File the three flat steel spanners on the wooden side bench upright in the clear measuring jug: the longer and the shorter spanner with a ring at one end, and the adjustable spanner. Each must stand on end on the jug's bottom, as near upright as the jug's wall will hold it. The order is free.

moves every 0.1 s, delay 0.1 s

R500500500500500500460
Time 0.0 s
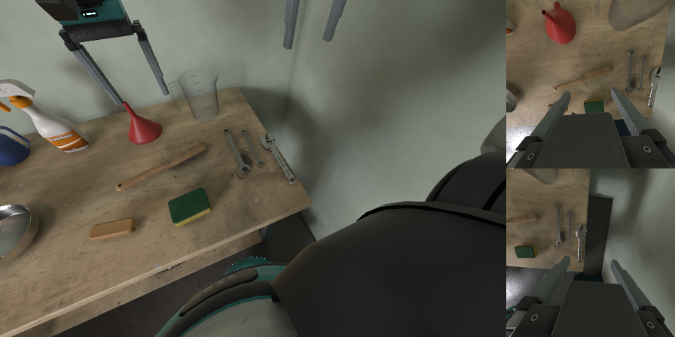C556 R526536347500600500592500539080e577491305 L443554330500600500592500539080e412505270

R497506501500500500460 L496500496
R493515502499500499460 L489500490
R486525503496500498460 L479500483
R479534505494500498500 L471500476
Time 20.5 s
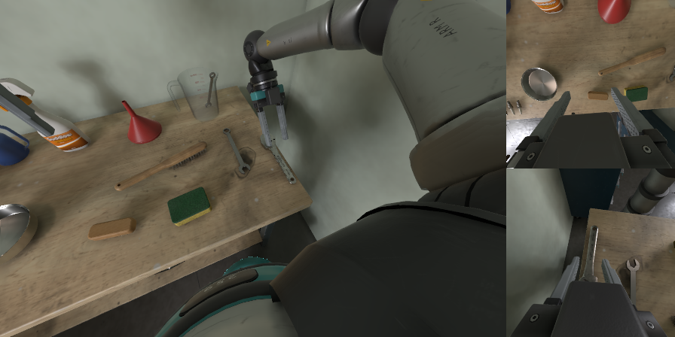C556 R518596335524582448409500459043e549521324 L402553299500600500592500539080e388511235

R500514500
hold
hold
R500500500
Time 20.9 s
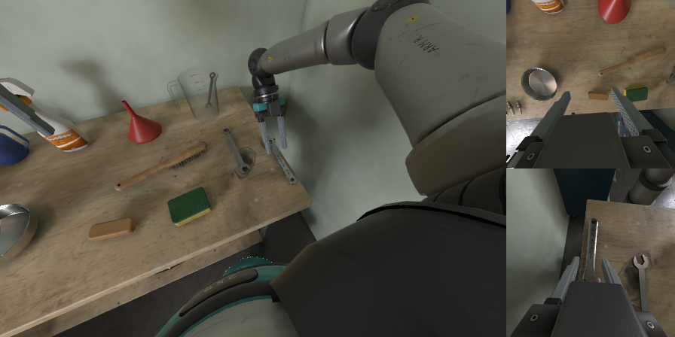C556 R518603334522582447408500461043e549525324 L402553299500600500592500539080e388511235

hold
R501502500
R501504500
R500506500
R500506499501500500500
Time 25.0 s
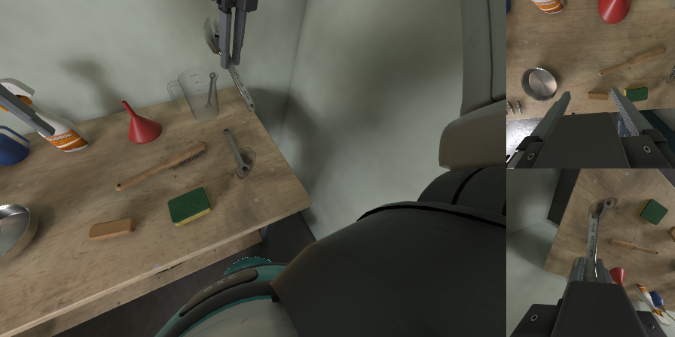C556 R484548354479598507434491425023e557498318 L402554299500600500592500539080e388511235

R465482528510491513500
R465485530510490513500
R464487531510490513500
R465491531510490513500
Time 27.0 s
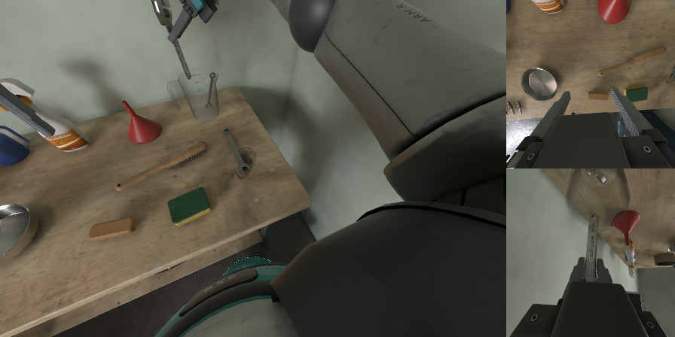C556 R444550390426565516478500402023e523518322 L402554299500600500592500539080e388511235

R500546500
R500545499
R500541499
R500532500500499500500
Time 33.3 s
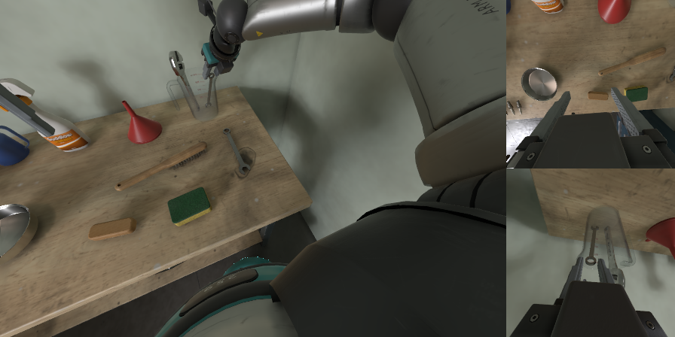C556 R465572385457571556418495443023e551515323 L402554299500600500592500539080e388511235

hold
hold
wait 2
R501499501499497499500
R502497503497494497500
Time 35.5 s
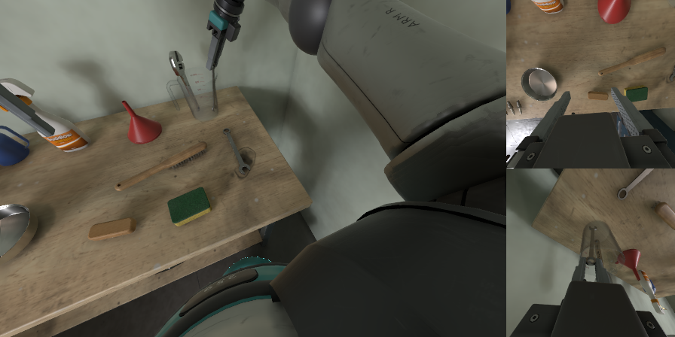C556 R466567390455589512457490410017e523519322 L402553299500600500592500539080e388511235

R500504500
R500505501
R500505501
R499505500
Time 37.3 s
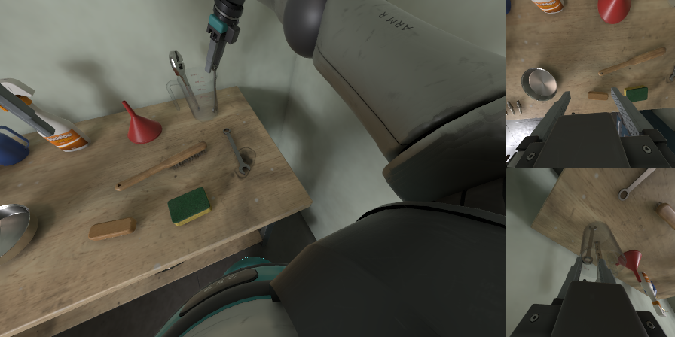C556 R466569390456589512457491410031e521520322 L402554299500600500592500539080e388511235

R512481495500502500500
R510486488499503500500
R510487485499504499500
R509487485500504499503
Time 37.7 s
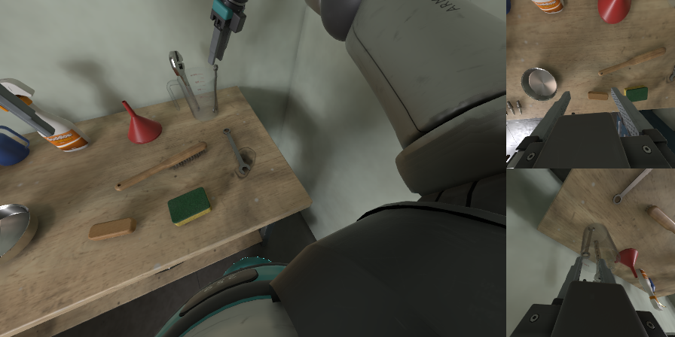C556 R470562388456589513455490411031e533515324 L402553299500600500592500539080e388511235

R509489478500507499500
R512492470499510498500
R513495463499512497500
R514500456498513497500
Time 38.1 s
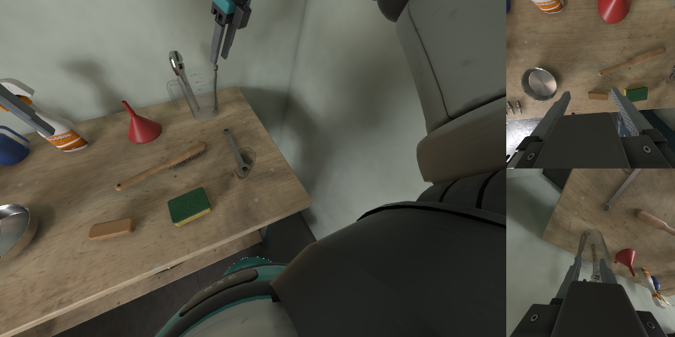C556 R476557377461590518443492418034e548509323 L402553299500600500592500539080e388511235

R514505450498513497500
R514512449498513497500
R513519450498513497500e520492491
R511526454498513496500
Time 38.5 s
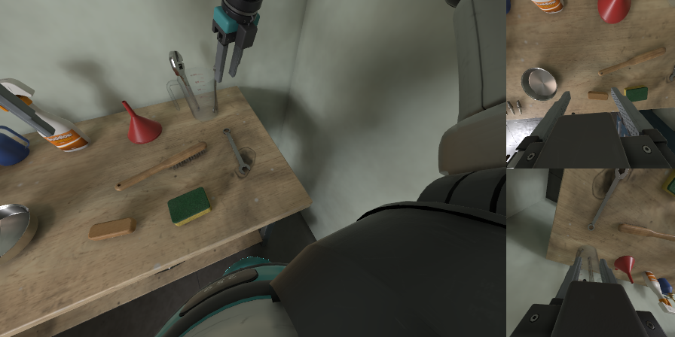C556 R482560356469592524428494431034e563505319 L402553299500600500592500539080e388511235

R510532458498513497500
R510538462499512497500
R509543467499512497500
R507546474498512497500
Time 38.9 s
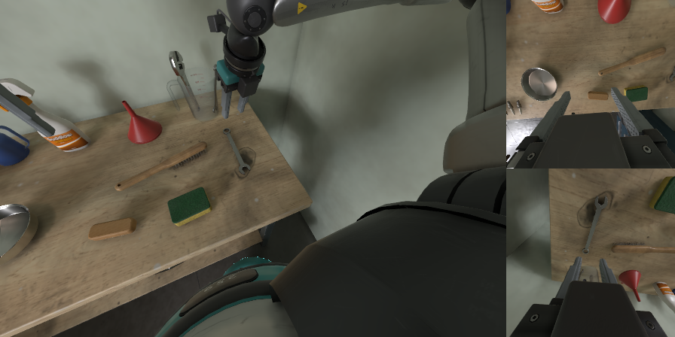C556 R486573340478594527417496444034e566505317 L402554299500600500592500539080e388511235

R505549479498512497500
R504549485499509498500e483519509
R503546490500506499500e484520507
R502537495
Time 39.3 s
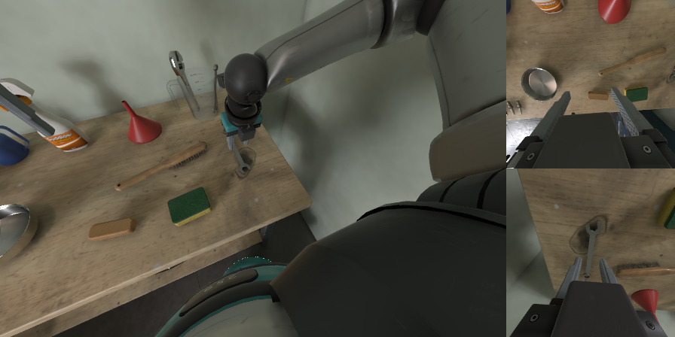C556 R489596330487595529409499459034e560513321 L402553299500600500592500539080e388511235

R501526498499501500500
R500513499
hold
hold
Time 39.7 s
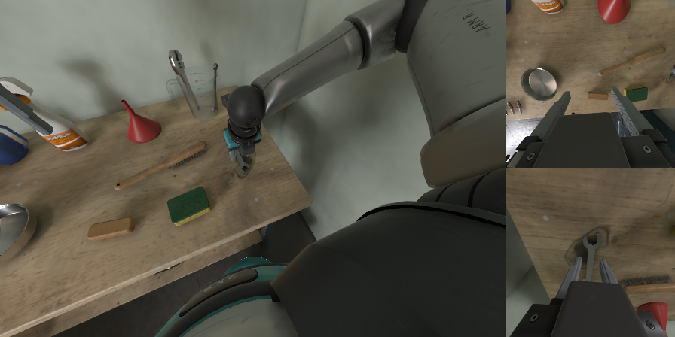C556 R489605329487595528408499461034e557518322 L402553299500600500592500539080e388511235

hold
R500501500
R500503500
R500505500501500499500
R501506500
R501506500
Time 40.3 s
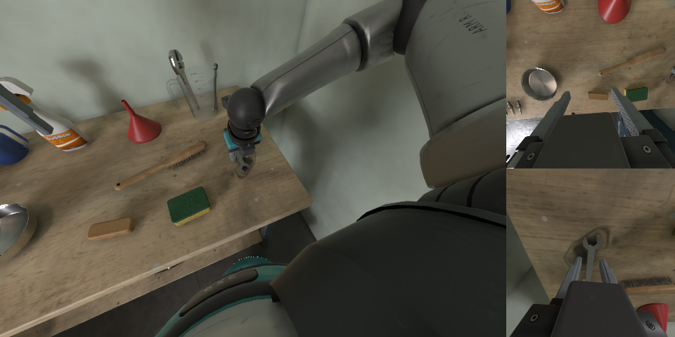C556 R489606329488595529408500461034e557519323 L402553299500600500592500539080e388511235

R500506500
R500506500
R500506500
R500500500
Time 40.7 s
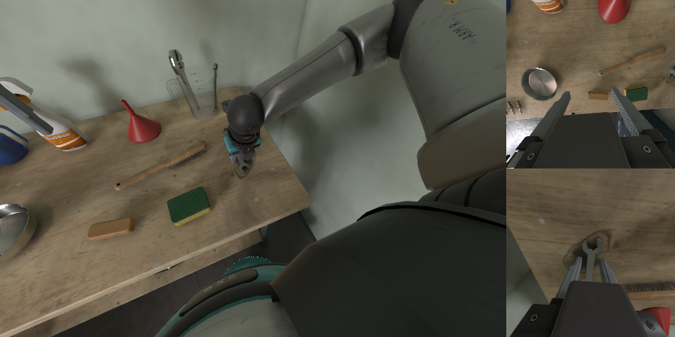C556 R489608329488595529408500461034e556521323 L402553299500600500592500539080e388511235

hold
hold
hold
hold
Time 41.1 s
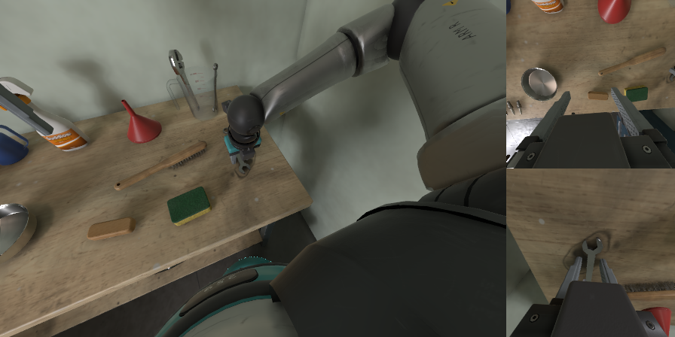C556 R490608329488595529408500461034e556521323 L402553299500600500592500539080e388511235

hold
R500500500500500500466
hold
hold
hold
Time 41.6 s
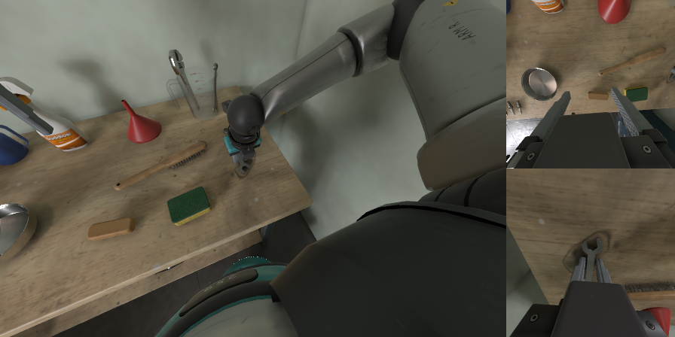C556 R489608329488595529408500461020e556521323 L402553299500600500592500539080e388511235

hold
hold
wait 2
R502490501500499498500
R504479502501497496500
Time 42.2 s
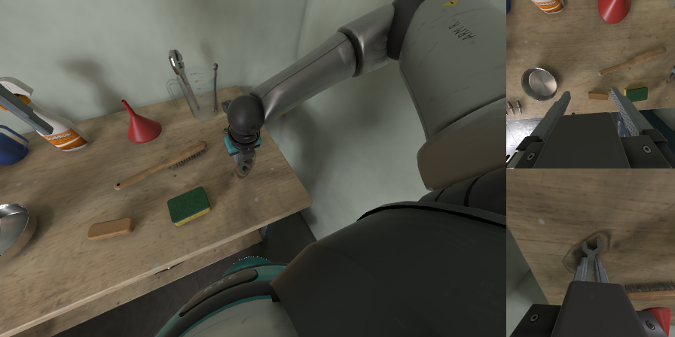C556 R490608329488595529408501461013e556521323 L402553299500600500592500539080e388511235

R507469505501493492500
R510465507502490488500
R511463508502489487500
R510463509502488486500e494472495
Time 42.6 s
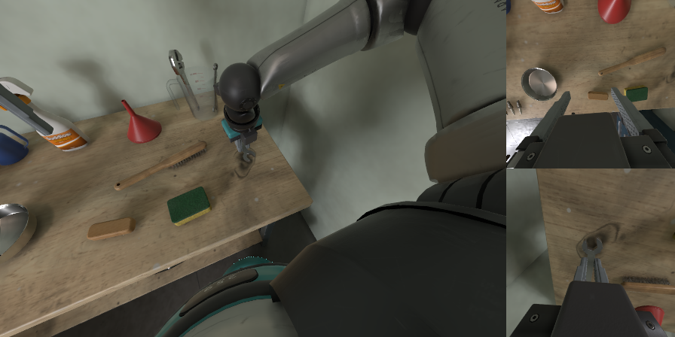C556 R493596331496595530413511453013e557513322 L402553299500600500592500539080e388511235

R509463511502487485500e492473495
R508464512503488485500e492474494
R507464512503488486500
R506464513503488486500
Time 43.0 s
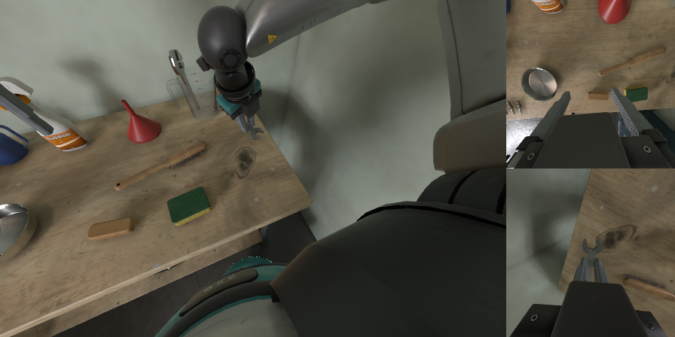C556 R497580335510594533427530438013e554501320 L402553299500600500592500539080e388511235

R504465513502487486500
R503466513502487485500
R501466514503488485500
R500466515503488486500
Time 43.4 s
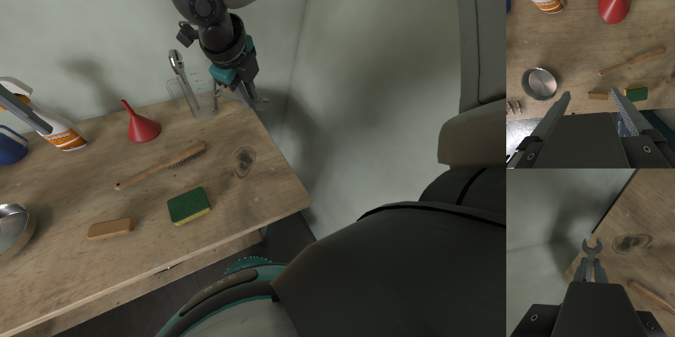C556 R499563342525588541452547427013e550493317 L402553299500600500592500539080e388511235

R498467515503488486500
R497468515503487486500
R495470516502487486500
R494471516502488486500
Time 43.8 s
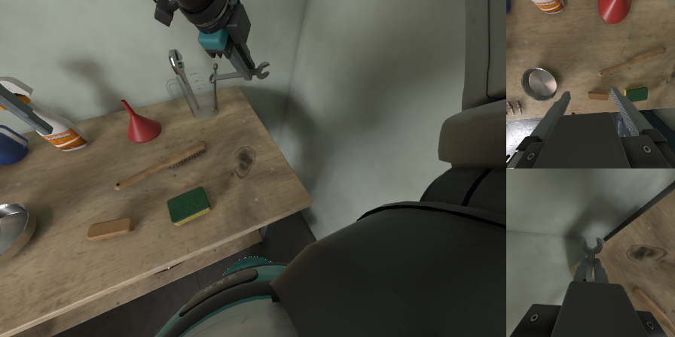C556 R498551348533581548474557422013e544487314 L402553299500600500592500539080e388511235

R493472515503488486500e483487492
R492473515503487485500
R490475515503487485500
R488477515503488486500
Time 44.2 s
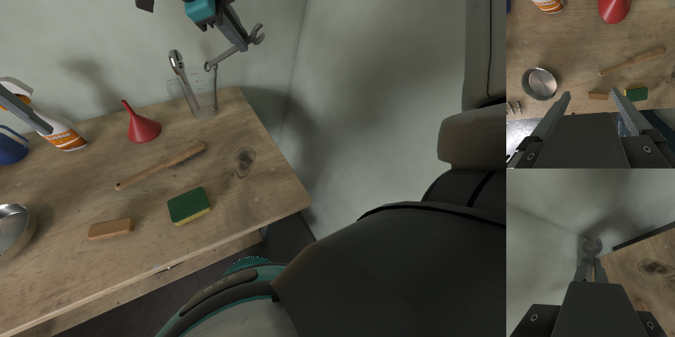C556 R494537355540570559505563422013e537483311 L402553299500600500592500539080e388511235

R487478515503488486500
R486479514502487486500
R485482514502487486500
R484484514503487486500
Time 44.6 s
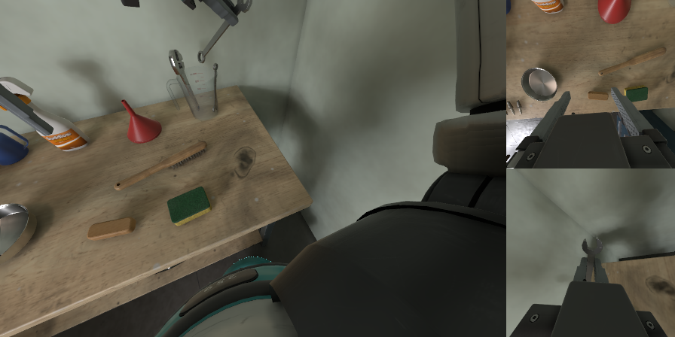C556 R489529361542560568529561427013e530480309 L402553299500600500592500539080e388511235

R483486513503487486500
R482487512503488486500
R481490512502488486500
R480492511502487486500
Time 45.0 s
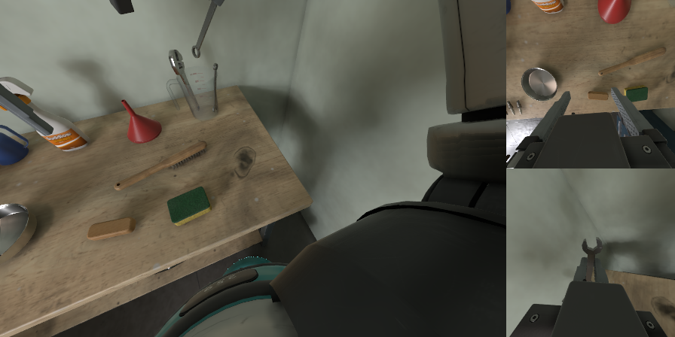C556 R481523367540547579558554438013e523480307 L402553299500600500592500539080e388511235

R479494510503487486500
R479496509503488486500
R478499508502488486500
R479502508502487486500
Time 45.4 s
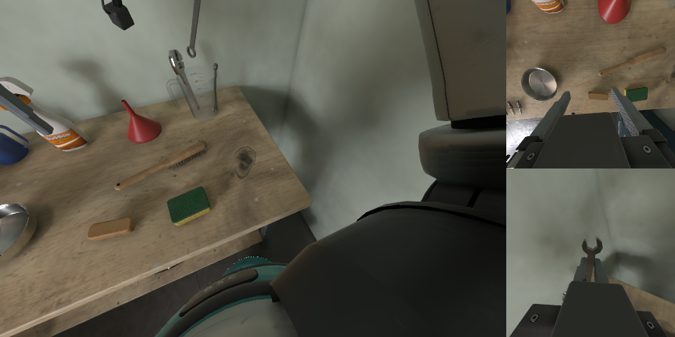C556 R472520371533537587578541453013e517481305 L402553299500600500592500539080e388511235

R479504507502487486500
R478505505502487486500
R478508504503488486500
R478510503503488486500e493511504
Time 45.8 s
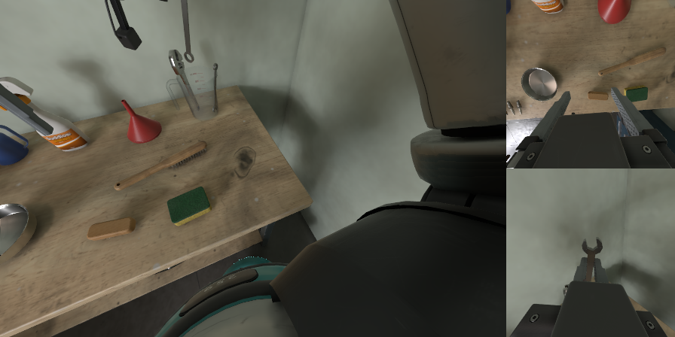C556 R463522374523528593593524471013e512483304 L402553299500600500592500539080e388511235

R480512502502488486500e495512506
R482512502502489487500
R485511500502491490500
R489509499501493493500
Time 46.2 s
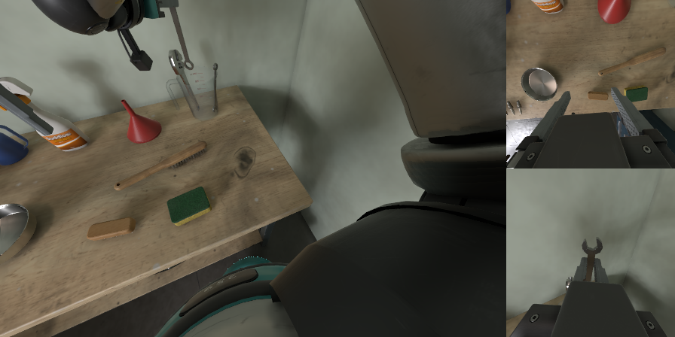C556 R455527375513522597599507486013e509487306 L402553299500600500592500539080e388511235

R495505500
R499501500500499499500
R500499500
hold
hold
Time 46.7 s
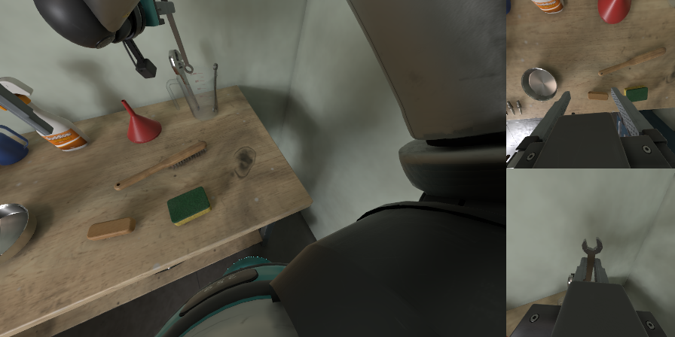C556 R452529375508520598600500492013e508488306 L402553299500600500592500539080e388511235

hold
R500509500e500508505
R500519499501500500500e499517510
R500531499
R500539499
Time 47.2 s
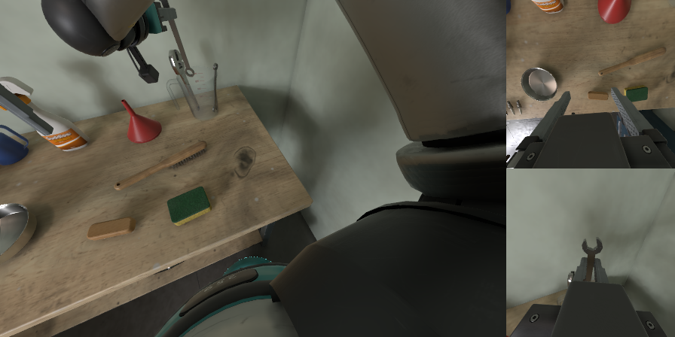C556 R452533375508520598600500492013e508491308 L402553299500600500592500539080e388511235

R500545499
R500547500500501500500
R499545500
R499542500e492532505
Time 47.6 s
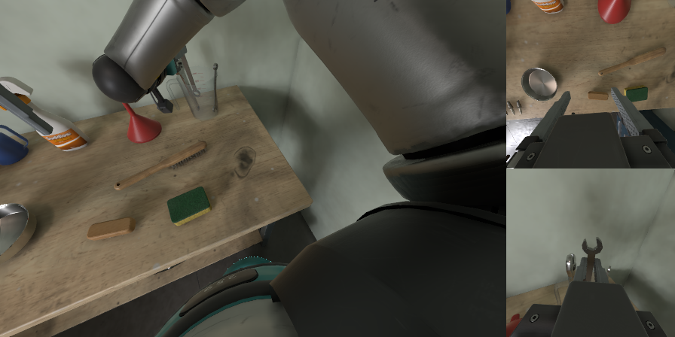C556 R452552375508519598600500491013e503503311 L402553299500600500592500539080e388511235

R500534499e499530507
R501524500e500523505
R501512500
hold
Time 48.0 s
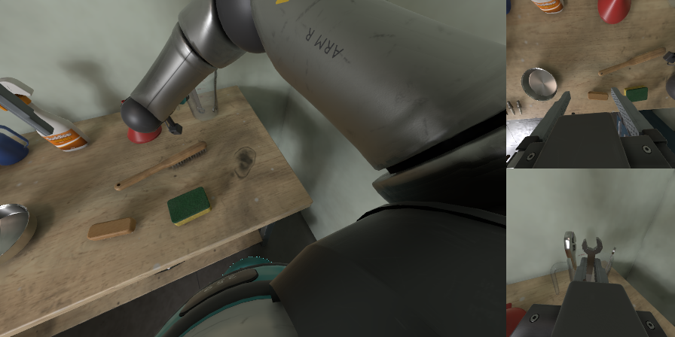C556 R452567375509519598600501491013e501515313 L402553299500600500592500539080e388511235

hold
R500500500
hold
R500502500500499499500
R500504500
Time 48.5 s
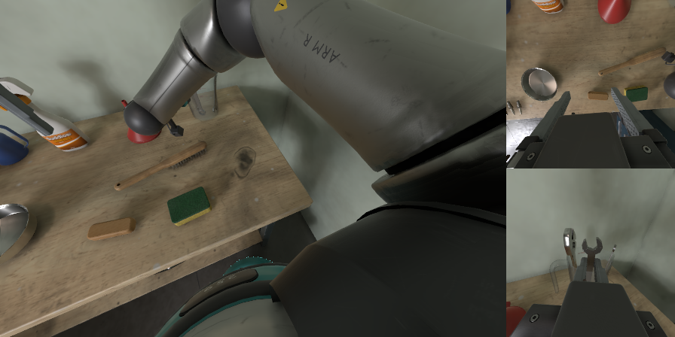C556 R452568375508519598600501491013e501516313 L402553299500600500592500539080e388511235

R500506500
R500506500
R500505500
R500505500
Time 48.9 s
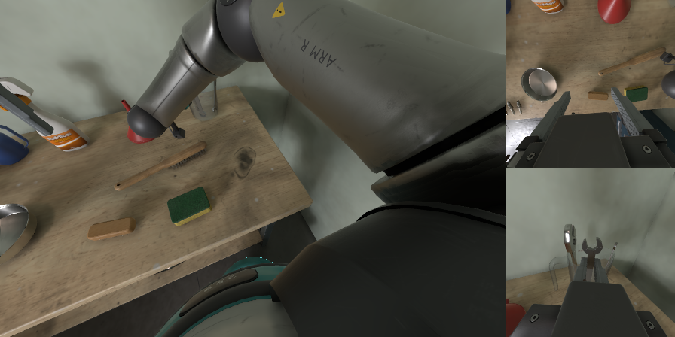C556 R452570375508519598600500492013e501517313 L402553299500600500592500539080e388511235

R500500500
hold
hold
hold
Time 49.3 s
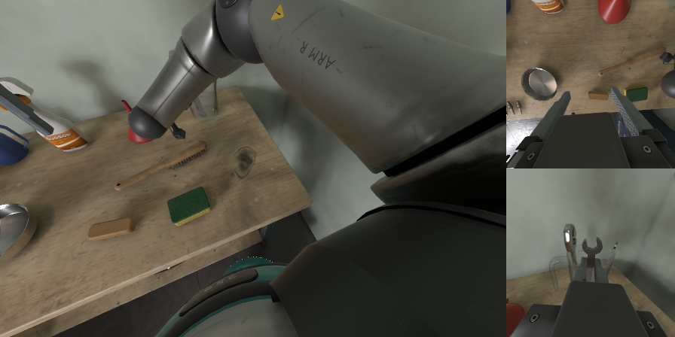C556 R452570375508519598600500492013e501517313 L402553299500600500592500539080e388511235

hold
hold
R500500500500500500512
hold
hold
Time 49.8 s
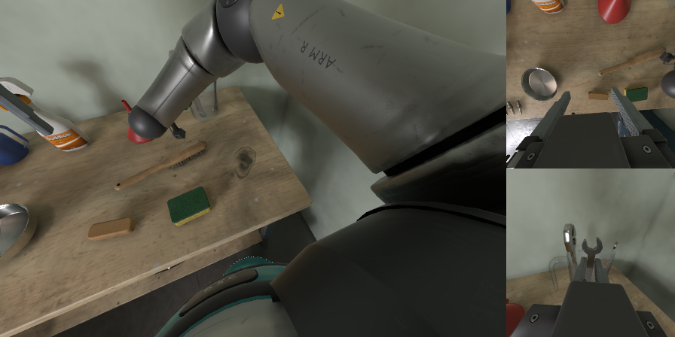C556 R452570375508519598600500492019e501517313 L402553299500600500592500539080e388511235

hold
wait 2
R499498490
R498495478
R497490465
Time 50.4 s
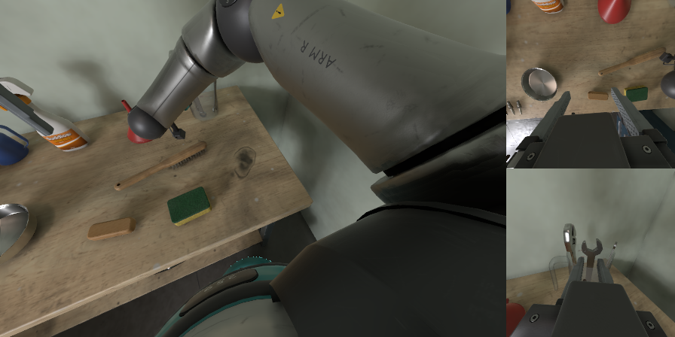C556 R452570373508519598600500492025e501517312 L402553299500600500592500539080e388511235

R497487457500500500540
R496484453500500500540
R496482455500501500540
R497483464500501500540
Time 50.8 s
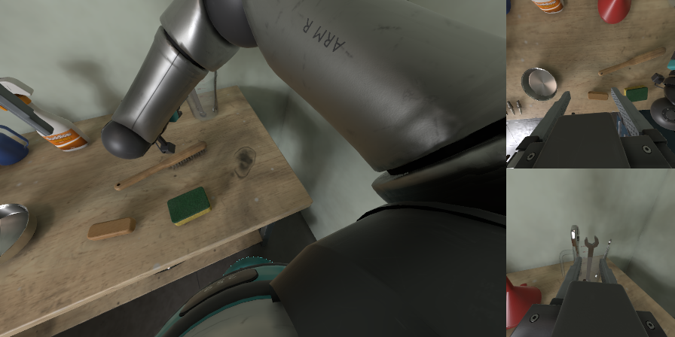C556 R451565356507520598600500493038e498511310 L402553299500600500592500539080e388511235

R498487475500501500533
R499494488
R499498496
hold
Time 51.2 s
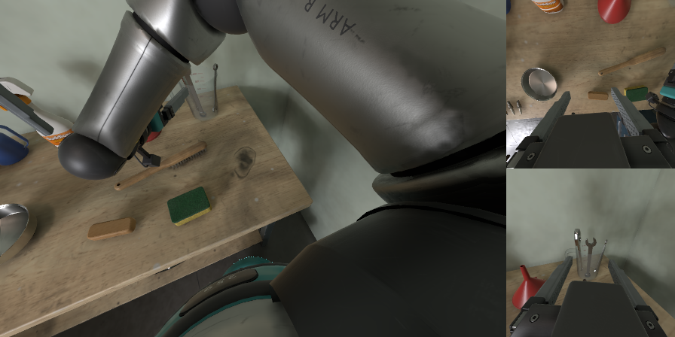C556 R450559344508520598600500492074e495508307 L402553299500600500592500539080e388511235

hold
hold
hold
hold
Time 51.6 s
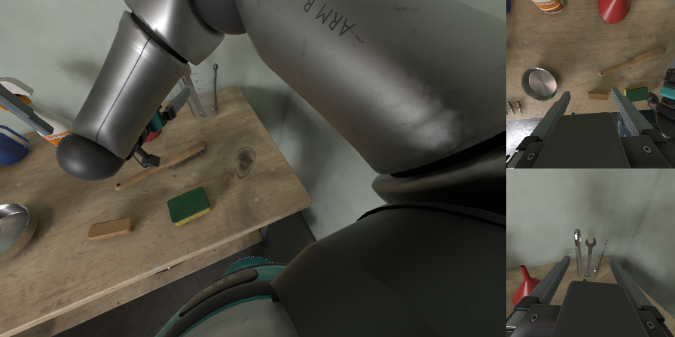C556 R450559344508520598600500492080e495508307 L402553299500600500592500539080e388511235

hold
hold
hold
hold
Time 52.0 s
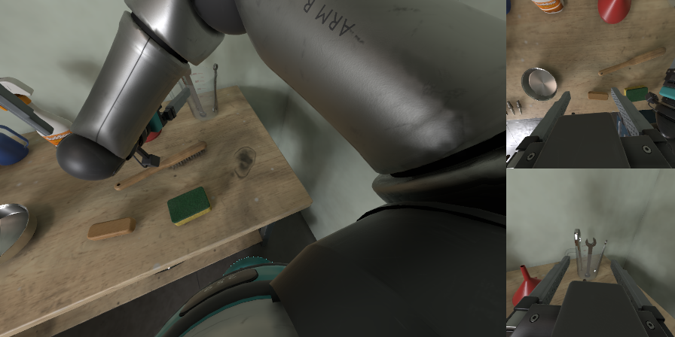C556 R450559344508520598600500492080e495508307 L402553299500600500592500539080e388511235

done
